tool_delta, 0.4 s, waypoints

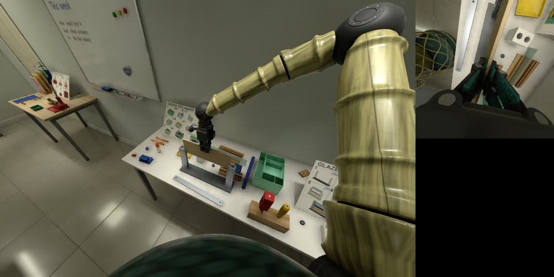R -13 546 534, 0 100 0, 45 0 89, 6. Base. Camera 825, 0 66 75, 100 0 0

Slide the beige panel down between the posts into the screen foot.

R501500611500500500494 B500500500
